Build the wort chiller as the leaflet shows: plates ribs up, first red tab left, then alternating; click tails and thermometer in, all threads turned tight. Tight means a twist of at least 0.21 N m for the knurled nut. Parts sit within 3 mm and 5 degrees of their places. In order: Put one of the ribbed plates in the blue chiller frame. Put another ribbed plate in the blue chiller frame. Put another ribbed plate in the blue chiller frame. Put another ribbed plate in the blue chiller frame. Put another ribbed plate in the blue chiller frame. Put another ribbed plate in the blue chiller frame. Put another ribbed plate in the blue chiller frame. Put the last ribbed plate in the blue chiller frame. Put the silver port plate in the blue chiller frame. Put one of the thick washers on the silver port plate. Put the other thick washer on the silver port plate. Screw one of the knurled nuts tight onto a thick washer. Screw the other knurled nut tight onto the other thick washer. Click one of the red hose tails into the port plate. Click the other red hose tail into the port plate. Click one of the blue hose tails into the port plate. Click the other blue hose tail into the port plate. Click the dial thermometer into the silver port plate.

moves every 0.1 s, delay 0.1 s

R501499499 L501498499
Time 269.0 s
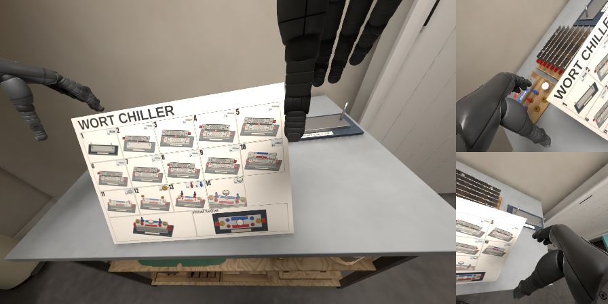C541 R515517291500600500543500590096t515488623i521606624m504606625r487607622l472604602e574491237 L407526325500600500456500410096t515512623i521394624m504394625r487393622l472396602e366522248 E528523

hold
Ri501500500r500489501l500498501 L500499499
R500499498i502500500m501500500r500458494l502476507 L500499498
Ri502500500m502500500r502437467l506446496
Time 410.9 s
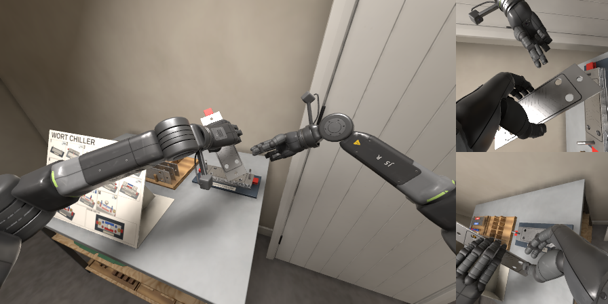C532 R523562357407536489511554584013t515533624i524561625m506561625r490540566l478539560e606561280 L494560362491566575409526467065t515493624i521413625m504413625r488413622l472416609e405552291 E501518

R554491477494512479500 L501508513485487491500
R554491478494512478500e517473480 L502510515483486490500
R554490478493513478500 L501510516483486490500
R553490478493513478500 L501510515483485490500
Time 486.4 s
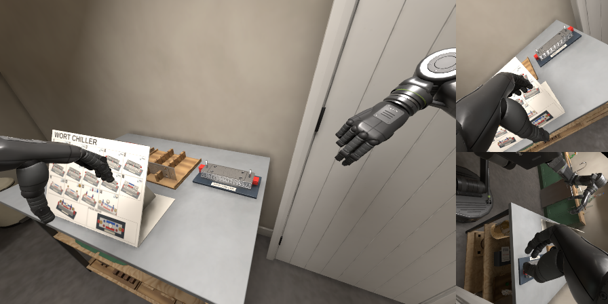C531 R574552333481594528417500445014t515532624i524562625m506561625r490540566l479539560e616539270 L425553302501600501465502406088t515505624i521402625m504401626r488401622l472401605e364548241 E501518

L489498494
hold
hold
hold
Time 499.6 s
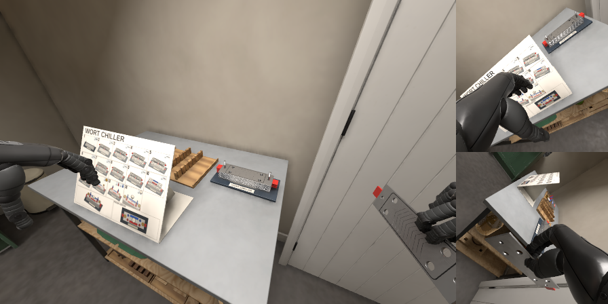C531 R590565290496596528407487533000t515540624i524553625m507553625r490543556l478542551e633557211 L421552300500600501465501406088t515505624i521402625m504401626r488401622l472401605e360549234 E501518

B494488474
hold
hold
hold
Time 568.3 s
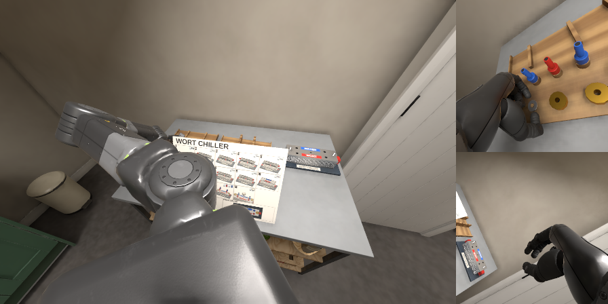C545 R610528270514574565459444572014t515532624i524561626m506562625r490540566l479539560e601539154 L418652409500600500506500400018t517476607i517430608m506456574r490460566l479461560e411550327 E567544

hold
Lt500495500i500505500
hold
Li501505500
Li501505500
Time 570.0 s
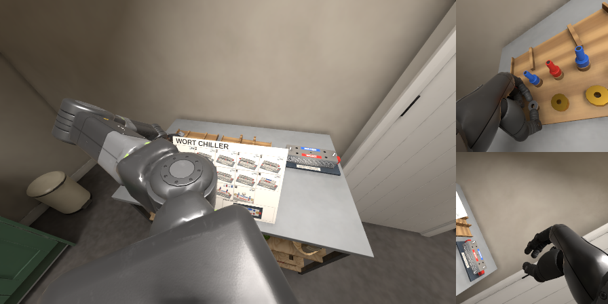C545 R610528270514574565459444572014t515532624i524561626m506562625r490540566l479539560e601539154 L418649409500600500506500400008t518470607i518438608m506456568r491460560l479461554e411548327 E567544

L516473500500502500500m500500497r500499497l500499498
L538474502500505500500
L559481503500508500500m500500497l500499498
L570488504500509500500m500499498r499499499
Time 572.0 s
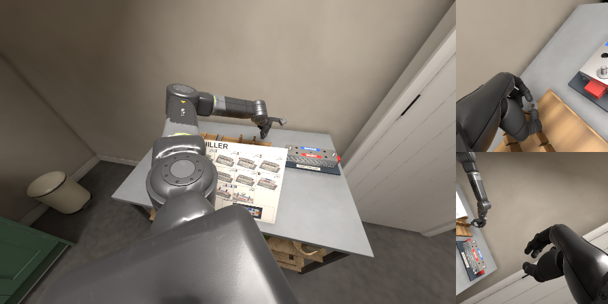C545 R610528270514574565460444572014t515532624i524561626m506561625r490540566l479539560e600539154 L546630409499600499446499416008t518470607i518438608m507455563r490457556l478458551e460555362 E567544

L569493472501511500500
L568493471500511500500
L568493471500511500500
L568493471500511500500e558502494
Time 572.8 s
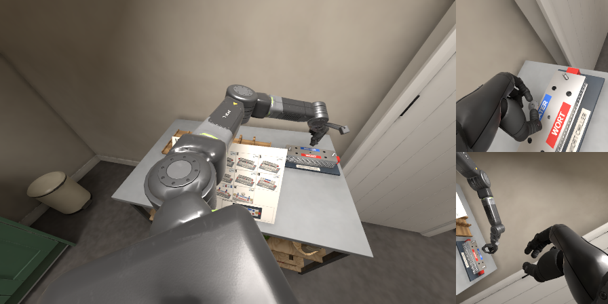C545 R609528270514574565459444572014t515532624i524561626m506562625r490540566l479539560e599539154 L602625387499600499423499436008t518470607i518438608m507455563r490457556l478458551e504557361 E567544

L552503478501508499500
L530515487501505499500
L511517495
L502510499
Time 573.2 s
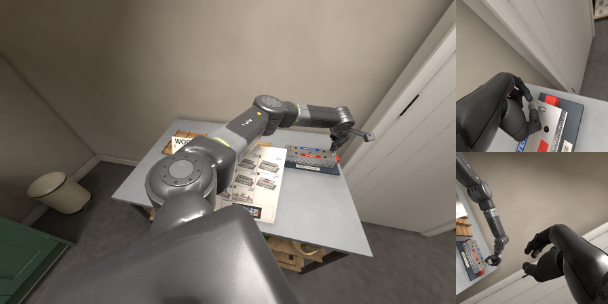C545 R609528270514574565460444572014t515532624i524561626m506561625r490540566l479539560e599539155 L619629380499600500417499445008t517470607i518438608m507455563r490457556l478458551e523561352 E567544

L499501500
hold
hold
hold
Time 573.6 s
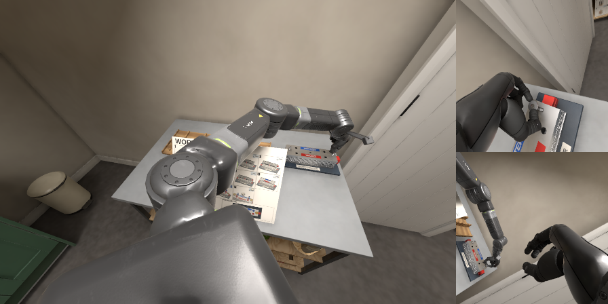C545 R609528270514574565459444572014t515532624i524561626m506561625r490540566l479539560e599539154 L620630380500600500417500445008t517470607i518438608m507455563r490457556l478458551e525563350 E567544

hold
hold
L498499499
hold
hold
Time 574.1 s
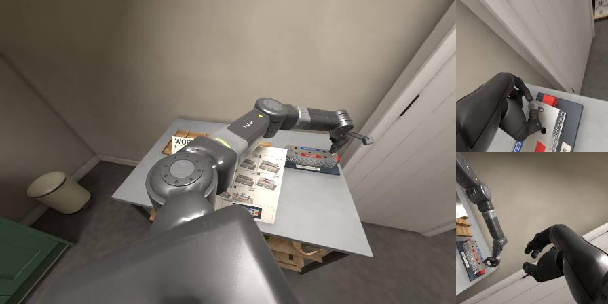C545 R609528270514574565460444572014t515532624i524561626m506562625r490540566l479539560e599539154 L620631380500600500417500445008t517470607i518438608m507455563r490457556l478458551e524563350 E567544

hold
L499502499498500500500
L499505499497500500500
L499506499
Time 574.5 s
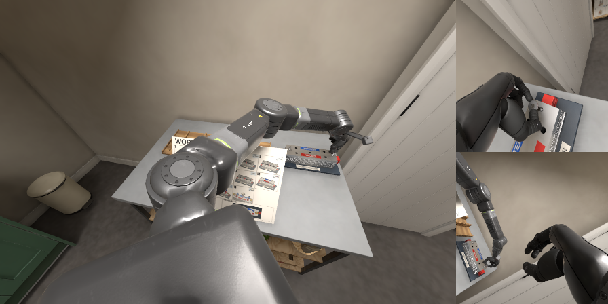C545 R609528270514574565460444572014t515532624i524561626m506561625r490540566l479539560e599539154 L620631380500600499417499445008t517470607i518438608m507455563r490457556l478458551e524563350 E567544

L499504499499500500500
hold
hold
hold
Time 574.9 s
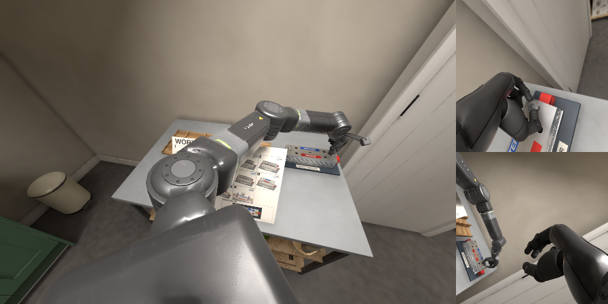C545 R609528270514574565460444572014t515532624i524561626m506561625r490540566l479539560e599539154 L620633379500600497417498445008t517470607i518438608m507455563r490457556l478458551e525565350 E567544

L499503499
L499507499
L499511499
L500511499
L500507499
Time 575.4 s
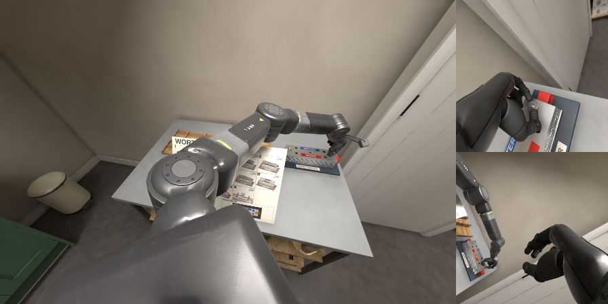C545 R609528270514574565460444572014t515532624i524561626m506561625r490540566l479539560e599539154 L620636380500600497417498445008t517470607i518438608m507455563r490457556l478458551e525567349 E567544

hold
hold
hold
Lt500498499i501503499
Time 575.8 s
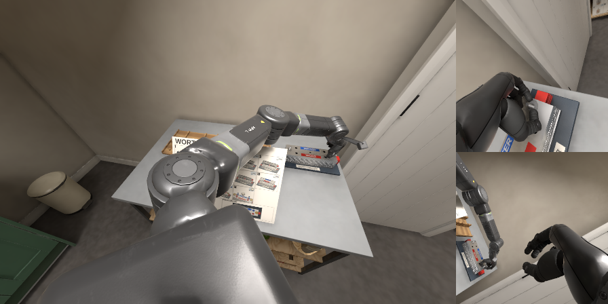C545 R609528270514574565460444572014t515532624i524561626m506561625r490540566l479539560e599539154 L620638379500600497417498445008t517470607i518438608m507455563r490457556l478458551e526568348 E567544

Lt500499500i500501500
Lt500501500i500499500
Lt500502500i499498500
Lt500503501i500497500
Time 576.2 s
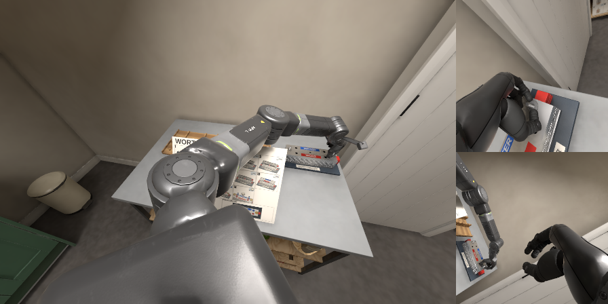C545 R609528270514574565460444572014t515532624i524561626m506561625r490540566l479539560e599539154 L620638379500600497417498445008t517470607i518438608m507455563r490457556l478458551e526568348 E567544

Lt499506500i499493500m500501503r500502502l500501502
Lt500504500i499492500m500501507r500501504
Lt500502499i499493499m500502507r500503504l501502505
Li500498499m500500506r500501506l500501504
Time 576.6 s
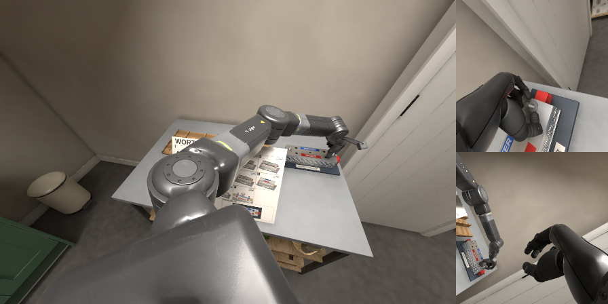C545 R609528270514574565460444572014t515532624i524561626m506561625r490540566l479539560e599539154 L620638379500600497417498445017t516476607i517431608m507456566r490458558l478459553e526568348 E567544

Li500501500m500500504r500500504l500500503
L499494499m500499503r500500504l500500503
L499486499e499490503
L499479499r500500502
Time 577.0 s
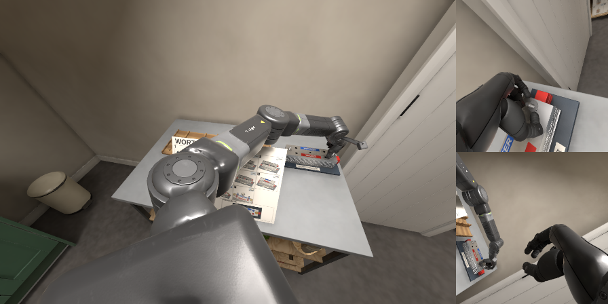C545 R609528270514574565460444572014t515532624i524561626m506561625r490540566l479539560e599539154 L620638379500600497417498445017t517476607i517430608m506457573r490459564l478460557e526568348 E567544

L499477499
L499482499r500500501l501501501
L499490500
hold
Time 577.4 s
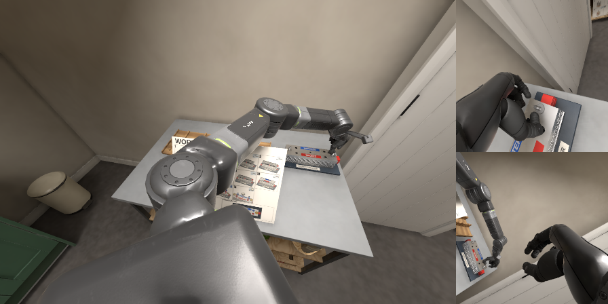C545 R609528270514574565460444572014t515532624i524561626m506561625r490540566l479539560e599539154 L620630379500600497417498445017t517475607i517430608m506456574r490460565l478460559e524563350 E567544

L500498499m500500501
hold
hold
hold
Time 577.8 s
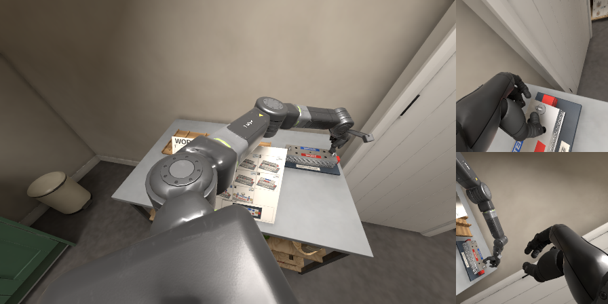C545 R609528270514574565460444572014t515532624i524561626m506562625r490540566l479539560e599539154 L620630379500600497417498445017t517475607i517430608m506456575r490460566l479461560e524562350 E567544

Lt500501501i500499502
Lt501506508i500492510m499499511
Lt501518516i501478516m498487533
Lt500529515i504470513m499457547
Lt500528508i506478506m501443537
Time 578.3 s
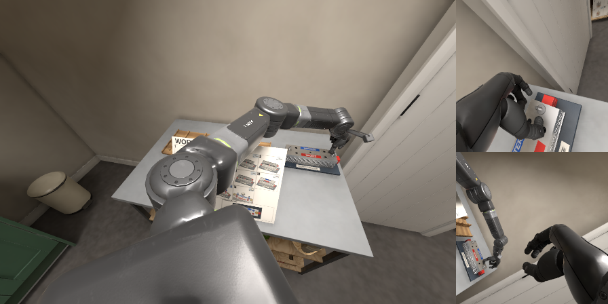C545 R609528270514574565460444572014t515532624i524561626m506562625r490540566l479539560e599539154 L620630379500600497417498445041t518488620i517413623m505451599r490460566l479461560e524562350 E567544

Lt498518501i506491501m502454516
Lt498508498i503496499m501475501
Lt498503499
hold
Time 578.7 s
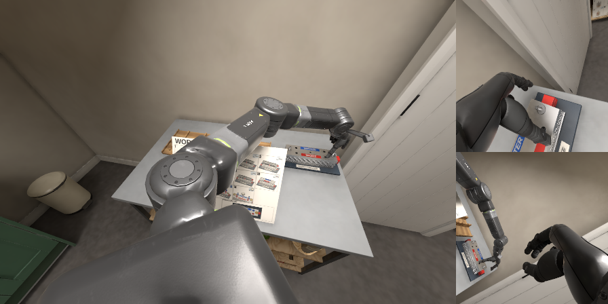C545 R609528270514574565460444572014t515532624i524561626m506562625r490540566l479539560e599539154 L620630379500600497417498445096t516511623i523397625m506395626r490460566l479461560e524562350 E567544

Lm500499500
hold
L499493499t500490501i501504500m500506500
L499482499t500488501i501510500m500512500
L499466500t500489501i500509500m500512500
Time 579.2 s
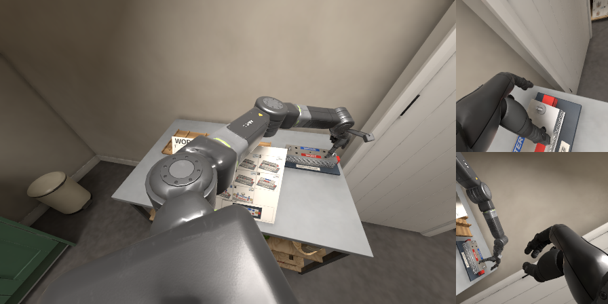C545 R609528270514574565460444572014t515532624i524561626m506561625r490540566l479539560e599539154 L620628379500600497417498445092t515507624i523401626m506397625r490460566l479461560e524562350 E567544

L499453499t500489500i500506498m500512500
L499443499t500487500i500507499m500512500e495472504
L499441499t500488500i500510500m500512500
L486448501t500488500i500512500m500512500
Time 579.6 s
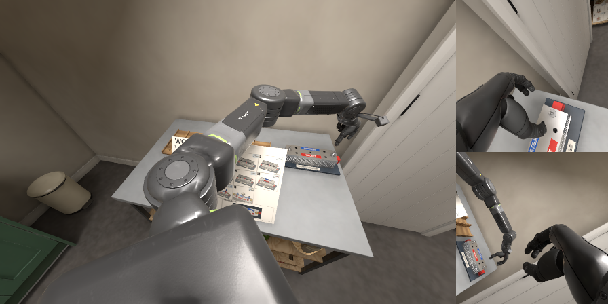C545 R609528270514574565459444572014t515532624i524561626m506562625r490540566l479539560e599539154 L620609379500600497417499445064t515491624i524412625m506413625r490460566l479461560e522554353 E567544

L464464504t500491500i500512500m500511500
L443480508t500498500i500501500m500501500
L431493510t500494499i500502500m500503499r500500497l500500498
L427500510t500498500i500503500m500502500r499500500l500499500e428499519
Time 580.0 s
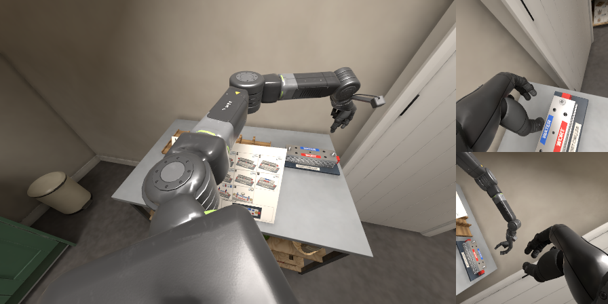C545 R609528270514574565460444572014t515532624i524561626m506561625r490540566l479539560e599539154 L604597382500600498417499445045t515483624i524422626m506423625r490460566l479461559e508547359 E567544

L426502509t500499500i500503500m500503500r500500501l500500501
L426502508t500495499i500505499m500504499r500500499l500500499
L426503508500500501500t500499500i500501500m500501500r500500501l500501500
L427503509t500501500
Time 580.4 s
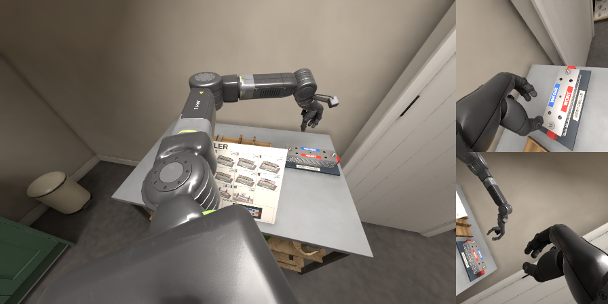C545 R609528270514574565460444572014t515532624i524561626m506561625r490540566l479539560e600539154 L576598385501600498417499444036t515478624i524427625m506427625r490460565l479461559e480548365 E567544

L427503509l500500501
L426502509
L426502508e435511477
L427501508500501500500e439512473
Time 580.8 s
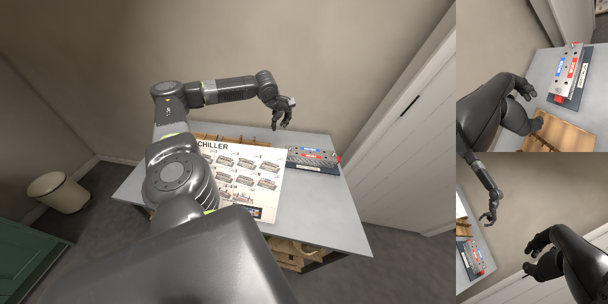C545 R610528270514574565459444572014t515532624i524561626m506561625r490540566l479539560e600540154 L547599389500600498417499444039t515480624i524426625m506426625r490460566l478461559e453552360 E567544

L427501509e443513469
L428501509e448512465
L428503509500500501500e454512463
L427503509e459512462
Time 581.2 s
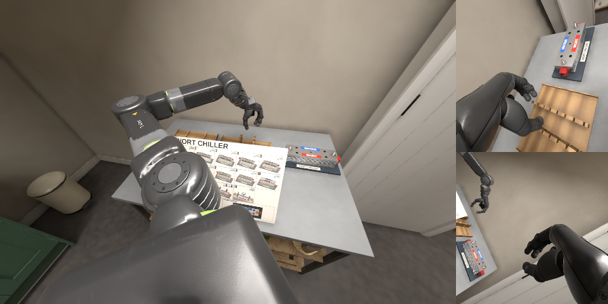C545 R609528270514574565459444572014t515532624i524561626m506561625r490540566l479539560e600539154 L517599393501600498416500445039t515480624i524426625m506426625r490460566l478461560e429556348 E567544

L428502509e464510462
L429501509e470511463
L428501509e475511465
L430501509501500500500e480511468
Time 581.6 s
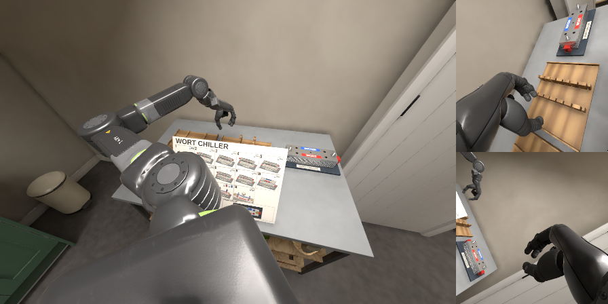C545 R610528270514574565459444572014t515532624i524561626m506561625r490540566l479539560e600540154 L488601397500600499417500445039t515480624i524426625m506426625r490460566l478461560e415561332 E567544

L429502510e485508474
L429502510e489506479
L429502509e492504484
L430502509e495504489
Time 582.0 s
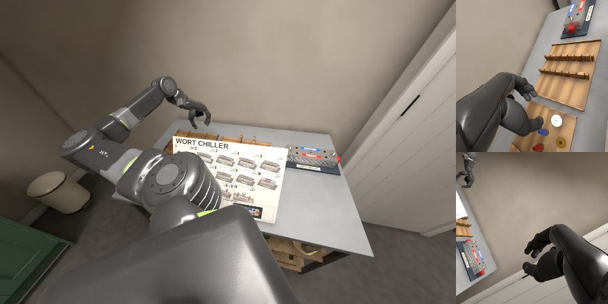C545 R610528270514574565459444572014t515532624i524561626m506561625r490540566l479539560e600540155 L459602401501600499417500445039t515480624i524426625m506426625r490460566l478461560e408565321 E567544

L430503509e498503495
L442513508
L462534505
L483552502
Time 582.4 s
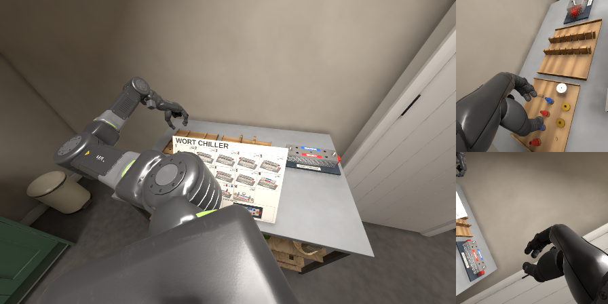C545 R609527270514574565459444572014t515532624i524561626m506561625r490540566l479539560e600539155 L433606404501600500417501445039t515480624i524426625m506426625r490460566l478461560e407566318 E567544

L494560501
L500558500
L502553499
L502543499
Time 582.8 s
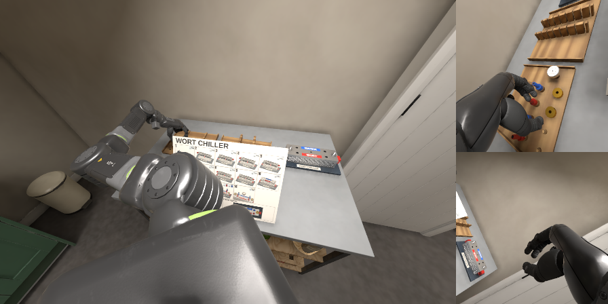C545 R610527270514574565459444572014t515532624i524561626m506562625r490540566l479539560e600539154 L430629405501600499417500445039t515480624i524426625m506426625r490460566l478461560e409575318 E567544

L501534499
L501522500
L501509500
hold
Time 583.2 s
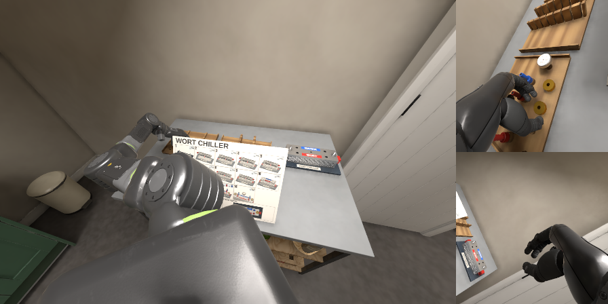C545 R610527270514574565459444572014t515532624i524561626m506561625r490540566l479539560e600539154 L430642405500600499417500445039t515480624i524426625m506426625r490460566l478461560e412582318 E567544

hold
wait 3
L502499500
L503499500
hold
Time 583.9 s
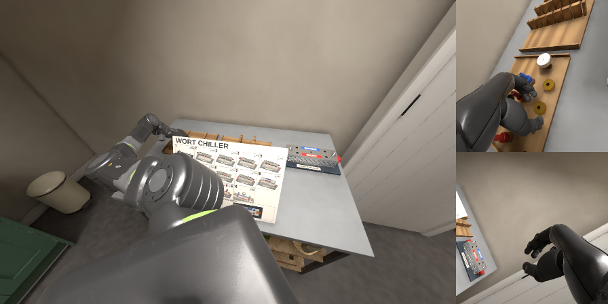C545 R610527270514574565459444572014t515532624i524561626m506562625r490540566l479539560e600539154 L430642405500600499417500445039t515480624i524426625m506426625r490460566l478461560e412583318 E567544

hold
hold
L501506500
L502513501
L502514501
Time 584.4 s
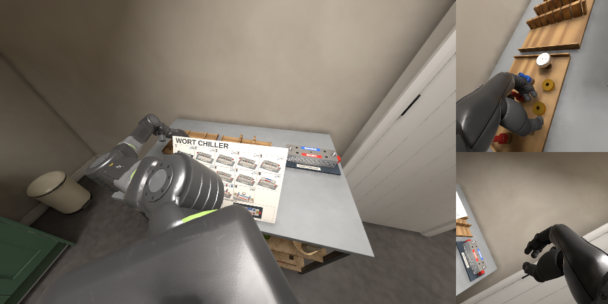C545 R610527270514574565459444572014t515532624i524561626m506561625r490540566l479539560e600539155 L430644405500600499417500445039t515480624i524426625m506426625r490460566l478461560e413583319 E567544

L502510501
L501505500
hold
hold
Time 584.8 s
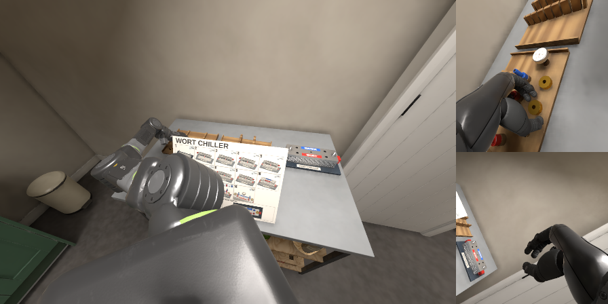C545 R610527270514574565459444572014t515532624i524561626m506562625r490540566l479539560e600539154 L430648405500600499417500445039t515480624i524426625m506426625r490460566l478461560e414585320 E567544

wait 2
Lt500495500i500505500m500505500
hold
Li500505500m500505500
Lt500497500i500506500m500505500
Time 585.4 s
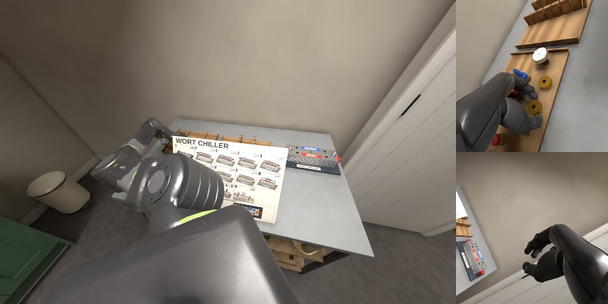C545 R610527270514574565459444572014t515532624i524561626m506562625r490540566l479539560e600539154 L430648405500600500417500445031t515476624i524430626m506431625r490460566l478461560e414585320 E567544

Lt500497500i500505500m500505500
Lt500497500i500506500m500505500
Lt500499500i500501500m500501500
Lt501493499i499504499m500503499r500500498l501500499
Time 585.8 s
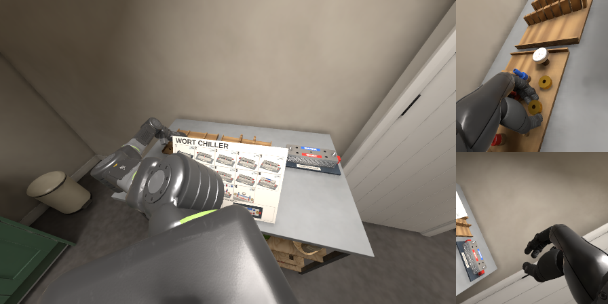C545 R610527270514574565459444572014t515532624i524561626m506561625r490540566l479539560e600539154 L430648405500600500417500445025t515475624i524435626m506435626r490460566l478461560e414585320 E567544

Lt501485496i499506497m500506497r500500497l501500497
Lt502481495i499509497m500508496r500500497
L501498499r500500497l501500497
L501495499t502482495i499510498m500509497r500500497
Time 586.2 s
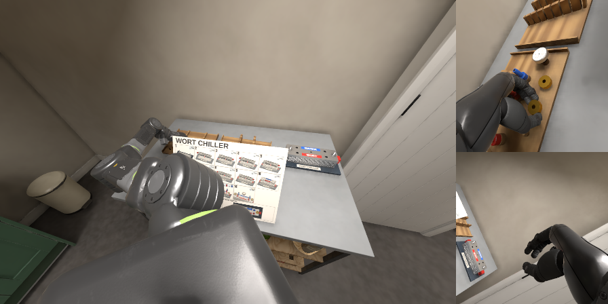C545 R610527270514574565459444572014t515532624i524561626m506561625r490540566l479539560e600539154 L430648405500600499417500445022t515473624i524436625m506436625r490460563l479461557e414585320 E567544

L501492500r500500497l501499498
L501489500r500500497l500499498
L502484500l500500498
L502477499i498509497r500499497l500500498
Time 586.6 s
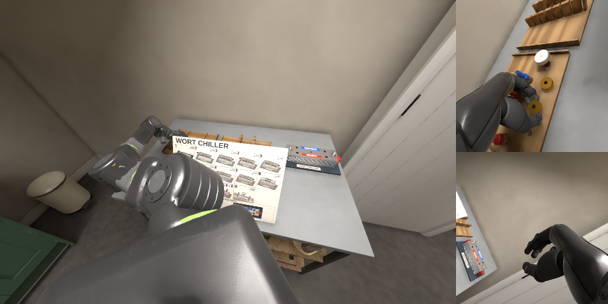C545 R610527270514574565459444572014t515532624i524561626m506561625r490540566l479539560e600539154 L430645405500600499417500445022t515473624i525436626m506436625r490460560l479460554e414584319 E567544

L501467499
L501454499
L501446500r500499498l500499499
L502443500
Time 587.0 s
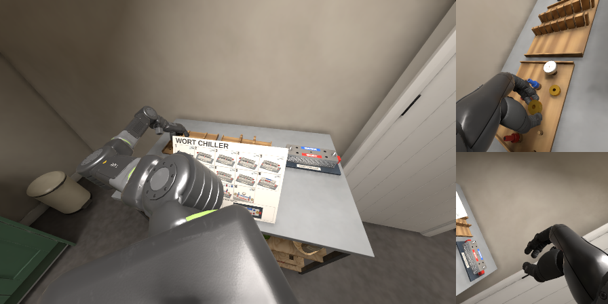C545 R610527270514574565459444572014t515532624i524561626m506562625r490540566l479539560e600539154 L430631405500600500417500445022t515473624i524437626m506436625r490459558l479460552e411579318 E567544

L503443500
L506443499500499500500r499498499l500499499
L521455497500496500500
L544476495500492500500
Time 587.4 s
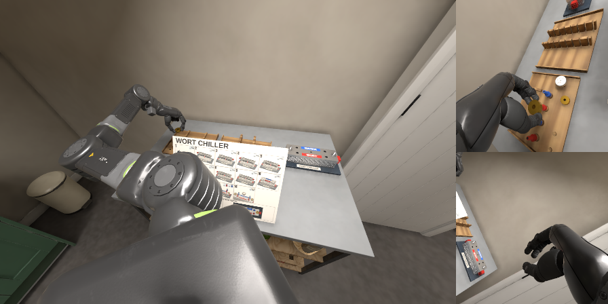C545 R610527270514574565459444572014t515532624i524561626m506561625r490540566l479539560e600539154 L432609405500600500417500444022t515473624i524437626m506436625r490458556l478459551e408569318 E567544

L563494493500489500500
L570503493500488500500
Re501500500 L571505493500488500500e503494509
Re501500500 L571506492500488500500e507493516
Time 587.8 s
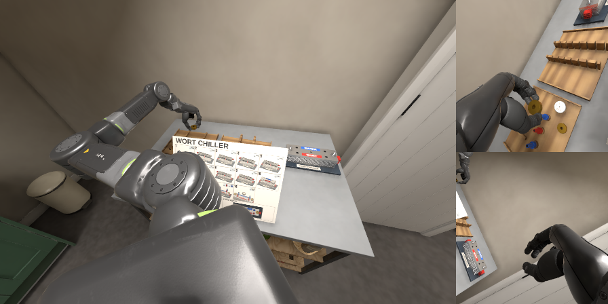C545 R610527270514574565459444572014t515532624i524561626m506562625r490540566l479539560e600539155 L456606403499600500426499432022t515473624i524437626m506436625r490457556l478458551e406565317 E567544

Re501500500 L572506492500487499500e511493523
L571506492500487499500e516491530
L572506492500487499500
Re501500500 L571506492500487500500e529495541
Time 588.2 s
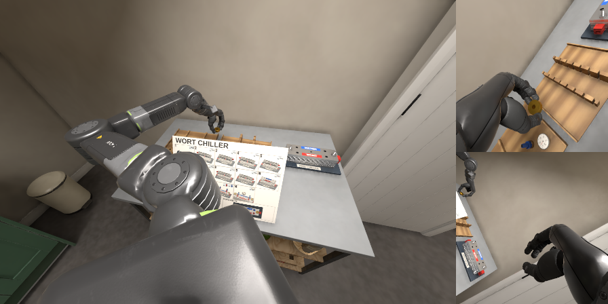C545 R609527270514574565459444572014t515532624i524561626m506561625r490540566l479539560e600539155 L484609400500600500439500421022t515473624i524437626m506436625r490457556l478458551e411561326 E567544

L571506492500487500500
L571505493501487499500
L570506492500487499500
L570506492500487500500
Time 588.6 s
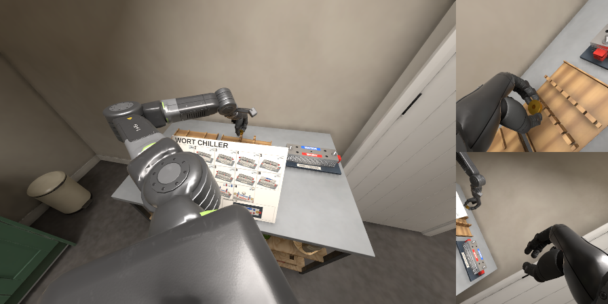C545 R609527270514574565459444572014t515532624i524561626m506561625r490540566l479539560e600539154 L512611397500600500454500411022t515473624i524437626m506436625r490457556l478458551e424558344 E567544

L570506492500488500500
L570505492501488500500e574483534
L570505492501487499500e578483527
L570505492500487499500e582483519
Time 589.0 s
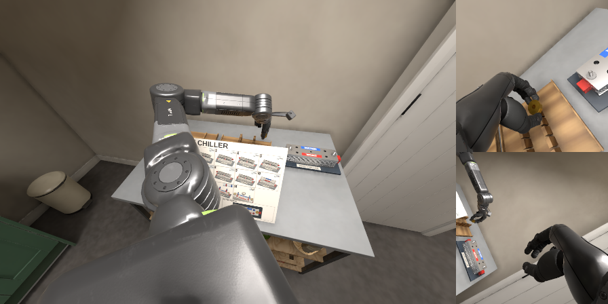C545 R610528270514574565459444572014t515532624i524561626m506561625r490540566l479539560e600539154 L540616394500600500470500405022t515473624i524437625m506436625r490457556l478458551e451553360 E567544

L567507492500488500500
L565508492500489500500
L550513493500491500500
L528519495
